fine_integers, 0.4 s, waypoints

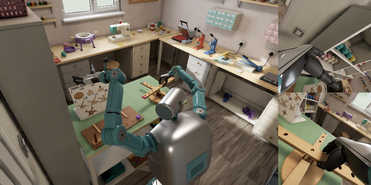R 672 -378 146, -11 25 -96, 97 23 -5, 30, tips 16 24 124, 22 68 126, 4 69 125. L 476 414 630, 100 5 -7, 7 -94 34, 96, tips 15 12 123, 21 -106 124, 4 -106 125. Base. Camera -365 627 1120, 65 -46 -60, -55 -83 3
67174,-37784,14614,-18073,-22566,-1853,2988,1645,2393,12422,2206,6839,12552,423,6924,12489,47614,41404,63026,21188,4199,19936,9600,1515,1196,12310,2121,-10563,12425,408,-10616,12531,0,0,0

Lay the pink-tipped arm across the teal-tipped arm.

67070,-37723,12266,-17695,-22714,-1964,1516,2070,5760,11132,2024,4554,11746,445,5915,12171,47596,41400,63032,21195,4201,19931,9600,1512,1192,12311,2123,-10561,12426,408,-10614,12531,0,-1,0
